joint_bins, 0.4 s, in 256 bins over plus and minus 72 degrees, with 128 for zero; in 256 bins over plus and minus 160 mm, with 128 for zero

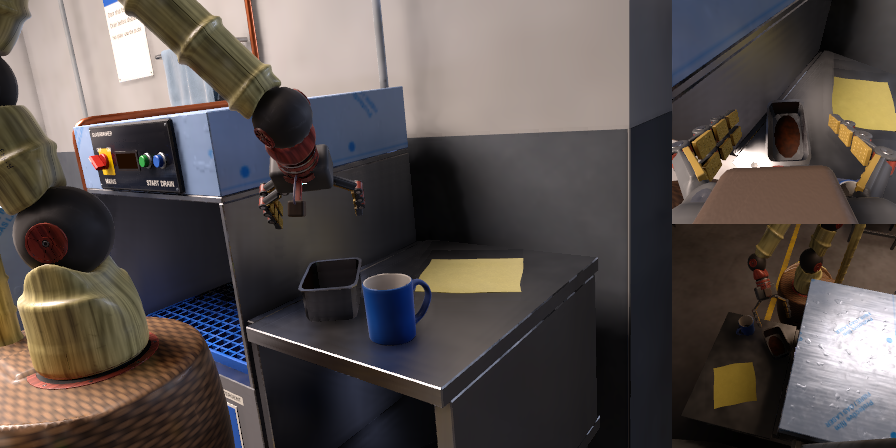R joints 44 -21 38 123 65 54 -129, 427 -101 1086, 60 45 -67, 60 -80 0, 132. Torso joints 222. Camera -254 -806 1298, 70 68 -23, 67 -73 -12

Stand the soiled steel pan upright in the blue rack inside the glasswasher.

128 128 128 128 128 128 128 255 108
